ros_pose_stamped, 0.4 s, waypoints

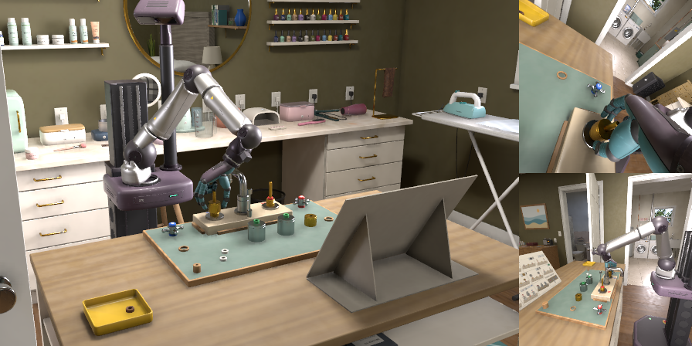R 490 106 93, 1 -1 -100, -29 -96 1, 45, tips 15 17 124, 23 76 125, 6 77 125, -10 40 66, -21 39 59. Base. Camera 2002 -533 674, -85 45 -28, 47 89 1
pose: {position: {x: 0.4903, y: 0.1057, z: 0.0929}, orientation: {x: 0.989, y: -0.146, z: 0.008, w: 0.004}}
gripper: {position: 0.0448}
thumb: {thumb_x: 0.0150, thumb_y: 0.0165, thumb_z: 0.1244}
index: {index_x: 0.0235, index_y: 0.0761, index_z: 0.1252}
middle: {middle_x: 0.0059, middle_y: 0.0765, middle_z: 0.1254}
ring: {ring_x: -0.0097, ring_y: 0.0399, ring_z: 0.0661}
little: {little_x: -0.0212, little_y: 0.0389, little_z: 0.0594}
base: {forward: 0.0000, left: 0.0000, turn_left: 0.000}

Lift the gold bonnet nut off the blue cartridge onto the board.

pose: {position: {x: 0.4901, y: 0.1080, z: 0.0907}, orientation: {x: 0.899, y: -0.439, z: 0.002, w: -0.002}}
gripper: {position: 0.0299}
thumb: {thumb_x: 0.0151, thumb_y: 0.0242, thumb_z: 0.1244}
index: {index_x: 0.0235, index_y: 0.0683, index_z: 0.1252}
middle: {middle_x: 0.0058, middle_y: 0.0677, middle_z: 0.1254}
ring: {ring_x: -0.0097, ring_y: 0.0400, ring_z: 0.0661}
little: {little_x: -0.0210, little_y: 0.0388, little_z: 0.0594}
